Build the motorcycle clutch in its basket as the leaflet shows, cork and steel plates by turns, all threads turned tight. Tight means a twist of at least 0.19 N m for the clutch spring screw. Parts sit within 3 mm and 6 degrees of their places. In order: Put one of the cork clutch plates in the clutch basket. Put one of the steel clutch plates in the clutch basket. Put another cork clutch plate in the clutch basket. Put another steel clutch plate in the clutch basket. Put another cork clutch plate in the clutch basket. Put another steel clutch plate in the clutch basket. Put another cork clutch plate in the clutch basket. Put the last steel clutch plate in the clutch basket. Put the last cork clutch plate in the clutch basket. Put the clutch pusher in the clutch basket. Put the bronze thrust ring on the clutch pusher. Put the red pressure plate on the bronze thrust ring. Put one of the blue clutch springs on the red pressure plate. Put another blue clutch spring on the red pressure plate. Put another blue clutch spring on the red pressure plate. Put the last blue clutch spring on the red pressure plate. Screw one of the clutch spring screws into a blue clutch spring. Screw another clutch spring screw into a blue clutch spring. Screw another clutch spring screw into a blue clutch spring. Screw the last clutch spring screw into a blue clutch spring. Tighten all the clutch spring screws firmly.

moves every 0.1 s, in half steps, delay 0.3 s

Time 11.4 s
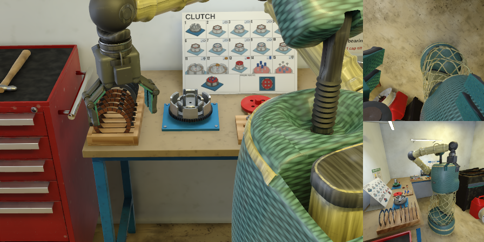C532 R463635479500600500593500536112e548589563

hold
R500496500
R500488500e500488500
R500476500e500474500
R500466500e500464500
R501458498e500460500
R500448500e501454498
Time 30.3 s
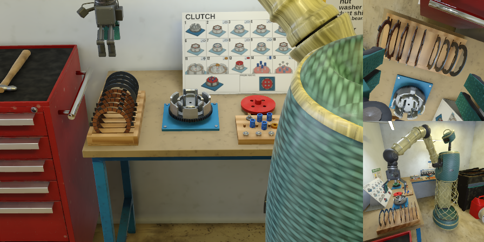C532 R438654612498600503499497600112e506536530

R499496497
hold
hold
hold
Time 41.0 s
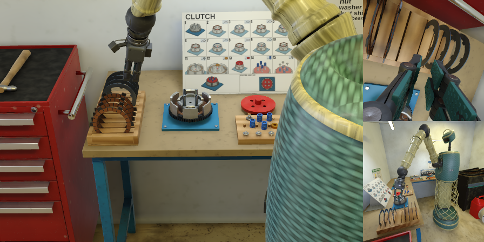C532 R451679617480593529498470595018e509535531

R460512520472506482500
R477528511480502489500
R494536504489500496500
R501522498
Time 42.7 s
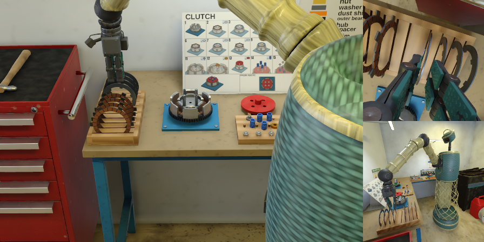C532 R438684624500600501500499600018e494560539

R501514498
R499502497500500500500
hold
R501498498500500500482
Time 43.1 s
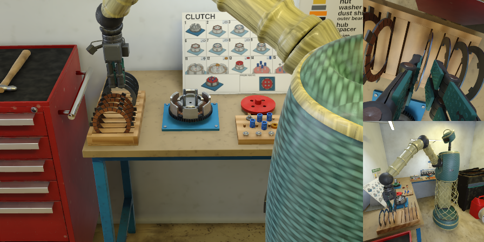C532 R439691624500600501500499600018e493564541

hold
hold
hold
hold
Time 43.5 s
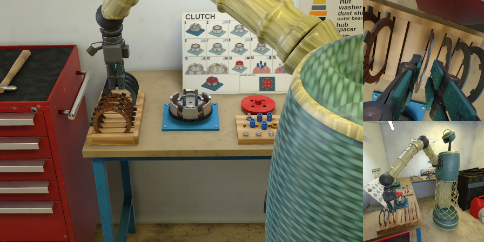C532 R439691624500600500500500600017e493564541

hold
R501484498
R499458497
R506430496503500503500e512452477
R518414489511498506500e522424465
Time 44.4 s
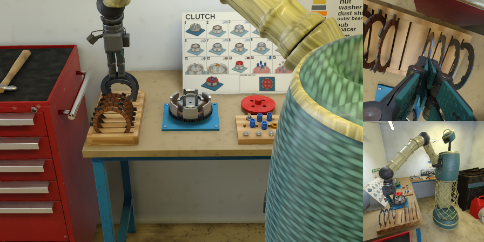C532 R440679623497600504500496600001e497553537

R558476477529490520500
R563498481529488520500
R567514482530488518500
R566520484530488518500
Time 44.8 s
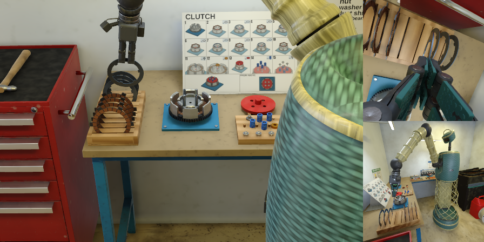C532 R451665618483595524497475597001e510531527

R565524482530488516500
R566526480534490513500
R564526479535494509500e539512536
R558526477536498506500e503518522
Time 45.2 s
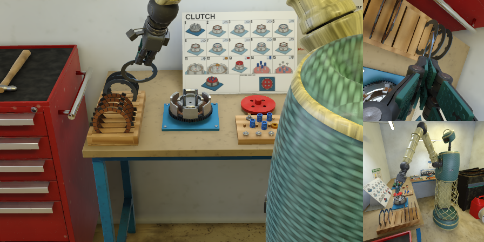C532 R465667614466584543494453588001e530522534

R554526478538502500500e458524505
R549526480539506496500e422532489
R545524479538508494500
R543524479536510493500
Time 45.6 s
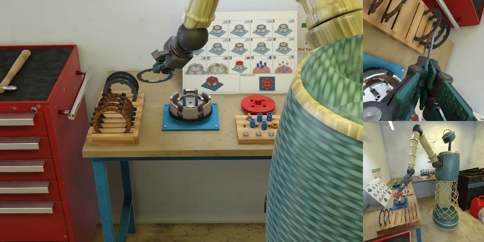C532 R479673610457567560494431572001e539523542

R542526480536512493500
R542532482538514494500e392584494
R540540486535512495500e403598506
R541546490533512496500e417608515
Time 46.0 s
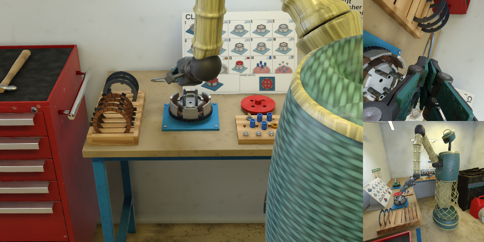C532 R490678605462549579494414551001e521532539

R536542493528512497500e437604517
R529532495522508499500
R518520496515504501500
hold
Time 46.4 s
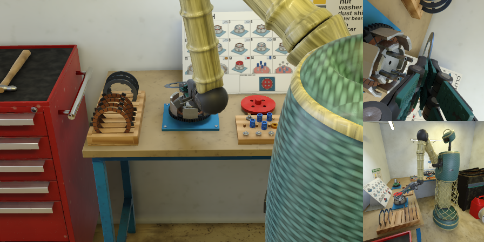C532 R499687601472528592494404528001e500551539

hold
hold
hold
hold
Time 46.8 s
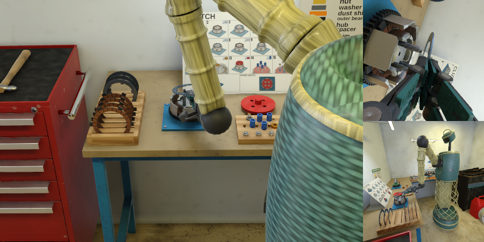C532 R503692601476518595495402517001e494564542

R498500499
hold
hold
hold
R498510499
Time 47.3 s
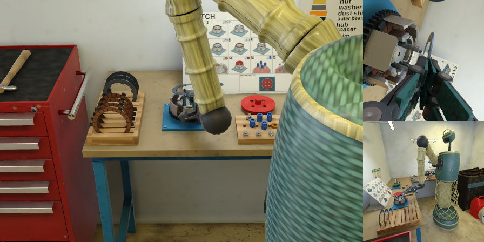C532 R503692601476518595495402517001e494563542

R500520500
R501524498
R501524498500502500500
R501522498
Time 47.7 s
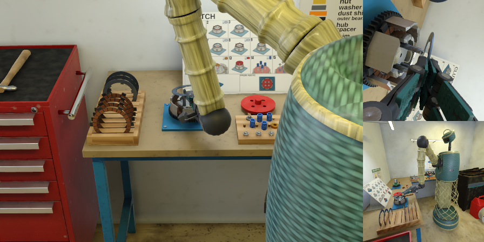C532 R503694601476518595495402517001e494564542

R501520498499500502510
R501510498499500502504
R501496498500500500500
R503492486e503494499
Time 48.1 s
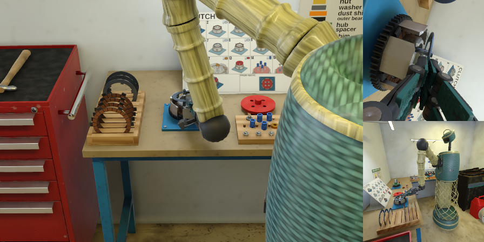C532 R503699600477518596495402517001e492570543

R505496472e500500500
R508498469
R508498471
R504500482
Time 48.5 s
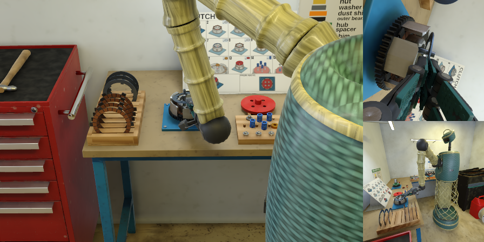C532 R503699599477518596496402517004e492571544

hold
hold
hold
R491482497492502499508
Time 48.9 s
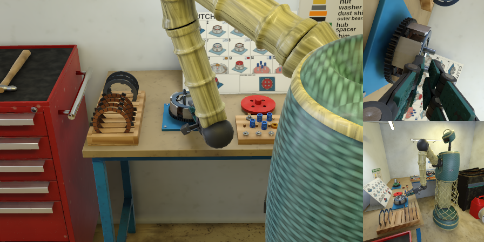C532 R505699594476518596496402517010e491571543

R481462494482502498500
R469450492473500499500
R460452493468498502500e571380482
R451464501466492506500e583398496
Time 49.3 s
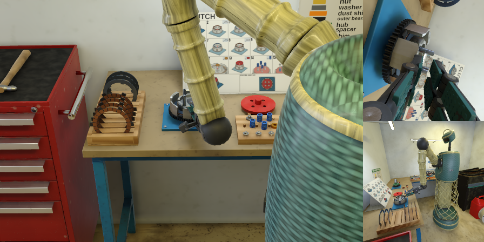C532 R503697594477522595495402522018e492568542

R447478508467486510500e585422511
R446482511469484511500e588438521
R446482511469484511500
R445482507466484512500
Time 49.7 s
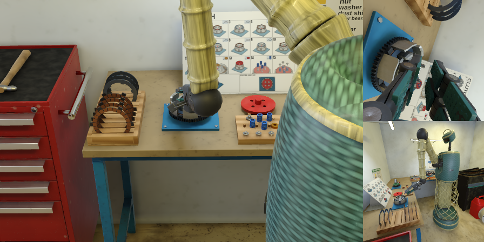C532 R494688593473543586496410543018e506545539

R442484508466486512500
R440484510466488508500
R437484511465490503500
R435482510465494499500
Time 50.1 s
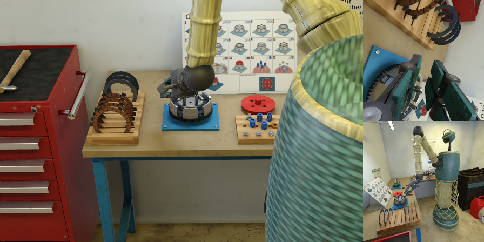C532 R481684596459559570497423563018e525533543

R435482510464498494500
R437484511466504489500
R442488510467506485500
R445488507468508481500
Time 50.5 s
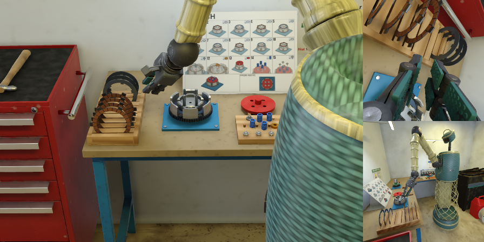C532 R468681598455574550494442581018e536528546

R451490507472510478500
R451490507474510477500
R451490507477510475500e391540430
R453490508477512475500
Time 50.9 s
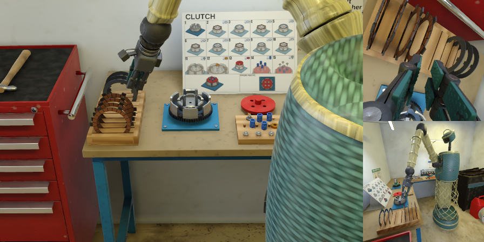C532 R455678601468589532493464593018e523527535

R454494506475512475500
R458504505476510477500
R466514506478508482500
R480528502485506489500
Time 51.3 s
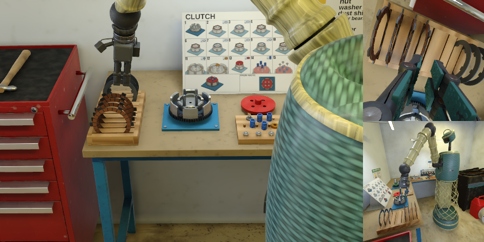C532 R445676603487598516496483599018e500535520

R494536500489504494500
R501524498
R501506498
hold
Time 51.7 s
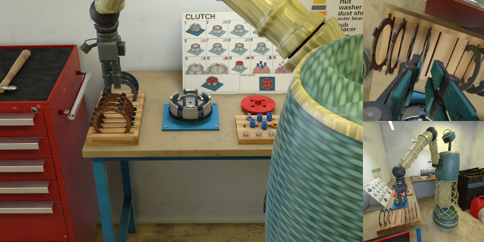C532 R439680604500600503500497600018e489548521

hold
hold
hold
R500514500
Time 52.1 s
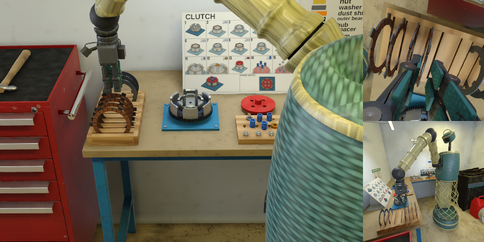C532 R439683604500600501501499600018e489550523

R498528499
R498534499e490522505
R498528499e491518503
R501514498e495510503
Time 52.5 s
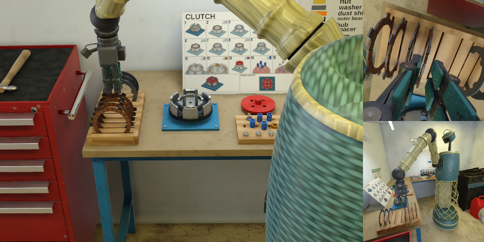C532 R439685604500600500501500600018e488551524

Re499500502
hold
hold
R500502500500500500482
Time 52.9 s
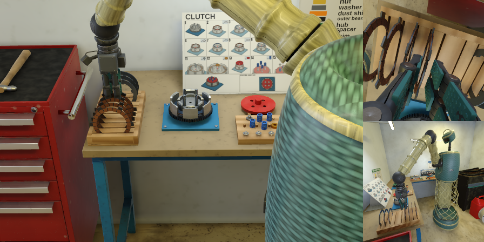C532 R438690604500600500501500600018e487555525

R500500500
hold
hold
R501494498
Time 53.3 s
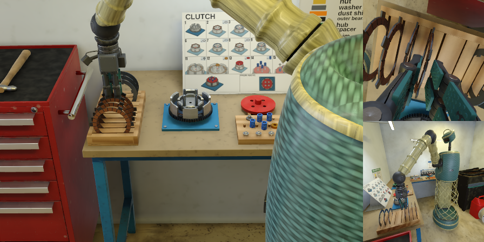C532 R438690604500600500501499600012e487555525

R501472498
R501446498
R509424492505498504500e521446469
R519416487512498508500e530426455
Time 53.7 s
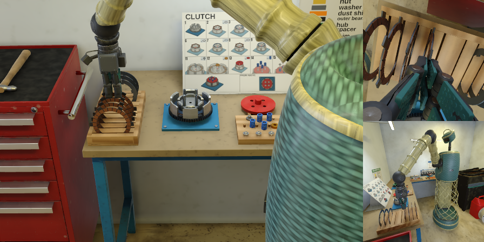C532 R438689604500600500501500600003e487554525

R530422478520498515500e543410447
R542436476528498518500e553408448
R549450478530496518500e559414454
R551462481530496518500
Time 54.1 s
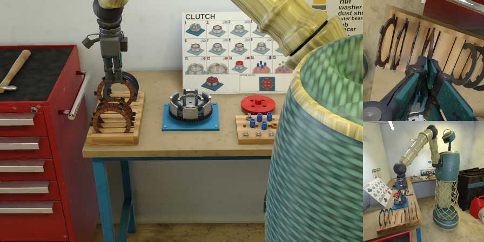C532 R441673602495600507500493600003e492543519

R554484489529494520500
R561504495530492518500
R567516501530492518500
R567522501530490518500
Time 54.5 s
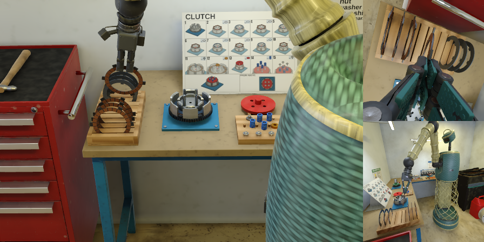C532 R452663597480594529500470596003e505524510

R565526501531492515500
R563526502534494511500
R558526503536500506500
R554526501535504501500e476528522
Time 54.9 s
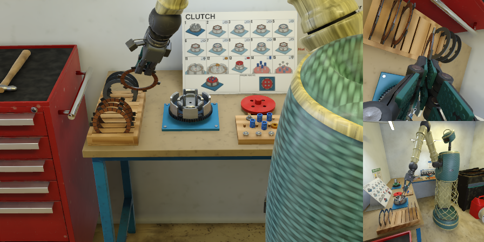C532 R466667597465581547499449586003e526516523

R548526501535508497500
R544524502534512492500
R535522503534516488500
R529522501532518487500e379556447
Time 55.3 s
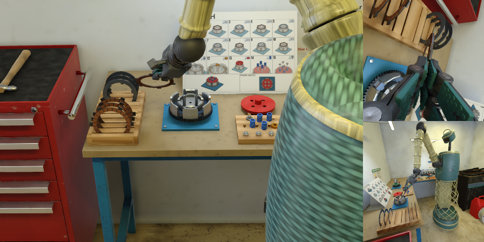C532 R477672598461567564501431572003e531520533

R527520501532520487500e384564449
R529522501532520487500e389572453
R530528504530520487500e397586461
R532536504529520489500
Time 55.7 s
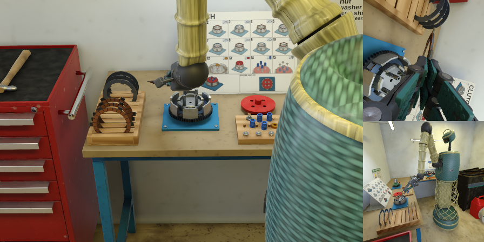C532 R487678598475549584502414551003e509530526

R532540506528520492500
R530540506527518494500
R524534504520514496500
R518524502514510496500
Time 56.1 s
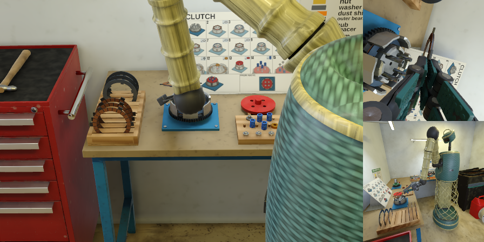C532 R494685599492530595500405531003e487548518

R508510501509506499500
R503502499
hold
hold
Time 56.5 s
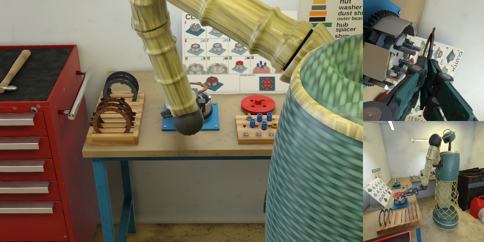C532 R499692600502517599500401517003e476565517

R500510500
R501522498498500499500e500514513
R501526498
R500524500497498501500
R500524500496498501500
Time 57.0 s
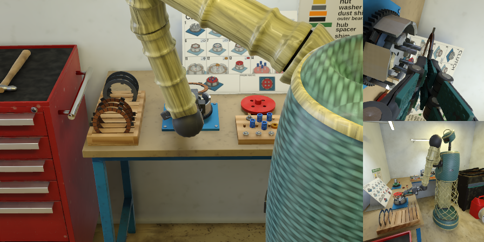C532 R499692600502516599500401516003e475567517

R501522498498500499510
R501510498500500500504
R499498497
R500500487
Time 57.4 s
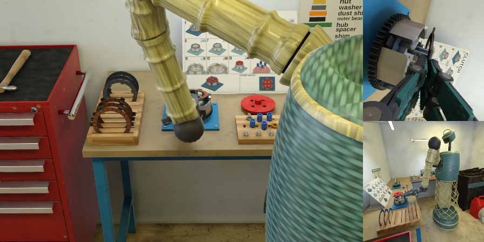C532 R499698600501519598500402519003e475572520

R500498475
R500498468
R498498468
R499500478
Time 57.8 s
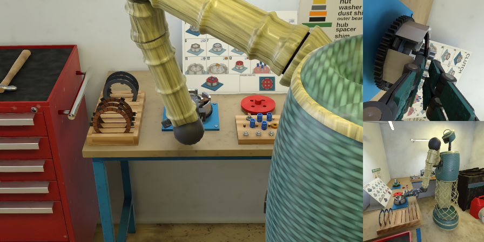C532 R499699599501519598500402519010e474573519

hold
hold
hold
R491480497492500499508
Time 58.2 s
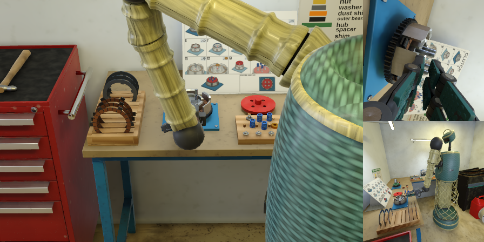C532 R499699593501519598500402519010e473572516

R480462496481500500500
R471452499473498504500e561390508
R463454504468494506500
R456466517470488509500
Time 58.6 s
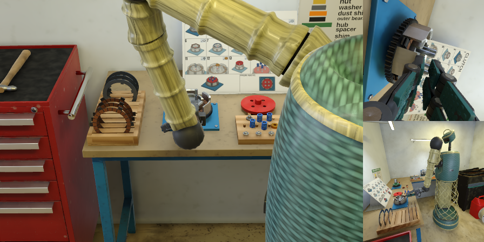C532 R498698593501521598500402521011e474569516

R455480527470482513500
R452486530472480516500
R454486531472480516500e598448566
R454486531472480514500e605456571
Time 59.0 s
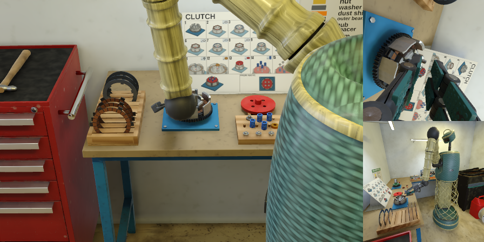C532 R490689594496541591502409541018e488547518

R453484533472480514500
R450486536470482513500
R446486537467486510500
R443486538466488508500
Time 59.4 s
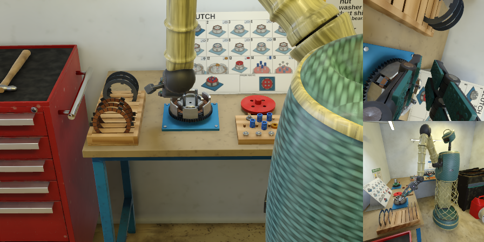C532 R480685601478558578504420560018e509535532

R441484539465490503500
R442484542465496497500
R442486540465500491500
R444488536467502485500
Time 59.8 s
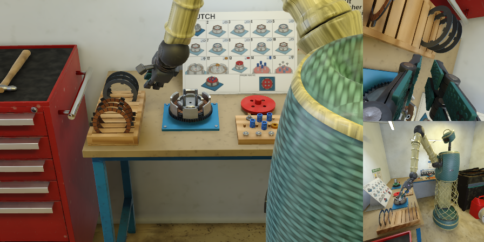C532 R468682610465572560502437578018e526531542

R447488533470504482500
R452490530471506480500
R456492530473508480500e404568466
R456492530473508479500e419578484
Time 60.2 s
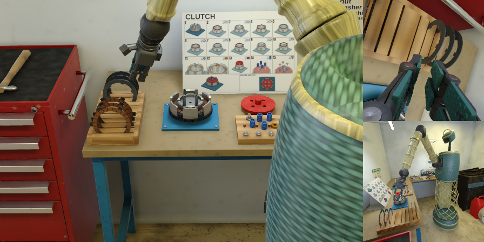C532 R456680619470588538497459591018e515534536

R454494529473508479500
R460504527475506479500
R468516521476506484500
R481530513482504490500
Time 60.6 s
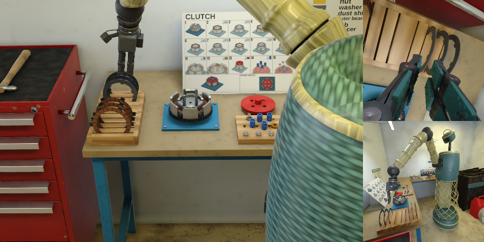C532 R446678626487597519498480598018e495548529

R494534504491500497500
R501522498496500501500
hold
hold
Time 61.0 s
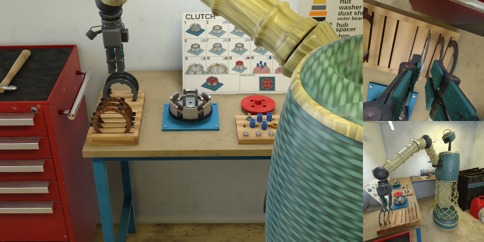C532 R438681631500600502501498600018e488566536

hold
R500514500
R503528499
R504532499
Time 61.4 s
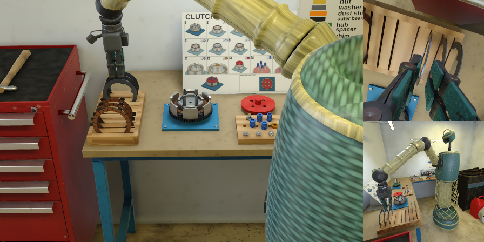C532 R438684631500600500501500600018e488568538

R503526499
R501514498
hold
hold
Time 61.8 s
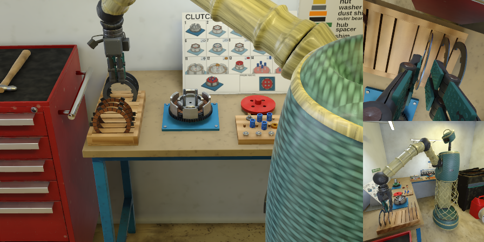C532 R439689631500600500501500600018e488571539

R501498498500500500482
Re494502494
hold
hold
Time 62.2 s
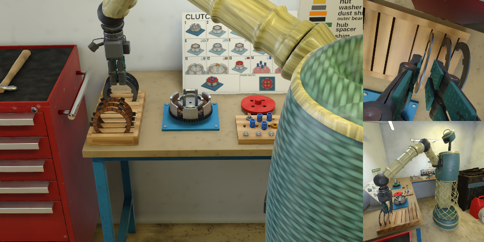C532 R439691631500600500501500600018e488572540

hold
hold
R501484498
R501460498
R506434496504498501500
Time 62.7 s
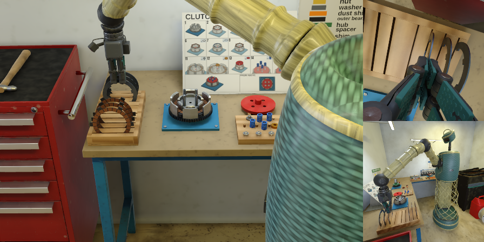C532 R439691631500600500501500600001e487572539

R516416491509498503500
R529414482516496508500
R542424476526494511500e527394437
R551440473531494515500e532396435
